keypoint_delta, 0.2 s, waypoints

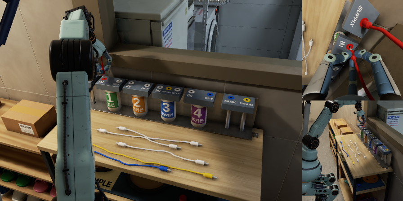R -235 519 1000, 14 95 27, 33 -30 90, 9, tips 0 -11 146, 11 6 146, -13 8 146. Base. Camera 718, -3 57 82, 100 5 0

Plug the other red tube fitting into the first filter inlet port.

R498508498507497511500502494t500514492i481491488m518493490 B500500500
